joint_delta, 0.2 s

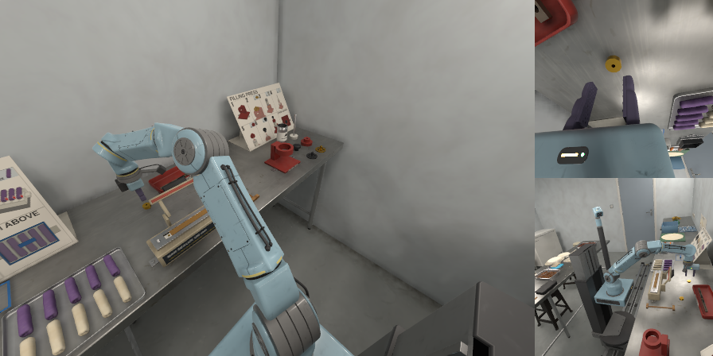R joints 15 45 40 71 -54 87 -88, 664 57 71, 0 -1 -100, -100 6 0, 40. Torso joints 401. Base. Camera -1 121 551, 53 -58 -62, -74 -68 0

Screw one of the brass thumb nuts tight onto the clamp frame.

R502502500507502487507500 B500500500
